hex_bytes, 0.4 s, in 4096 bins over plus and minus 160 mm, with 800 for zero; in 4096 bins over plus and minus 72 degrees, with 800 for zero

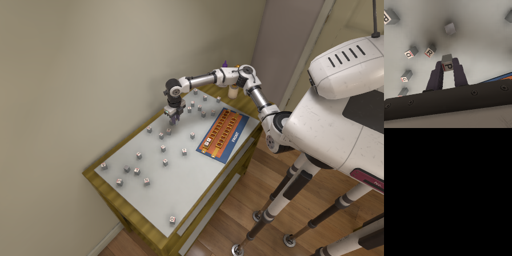R -79 864 791, -1 100 1, 67 0 75, 19. Base. Camera 967, 1 76 65, 100 -1 0

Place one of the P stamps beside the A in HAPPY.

4A59247FC80F80140EFEC800800800
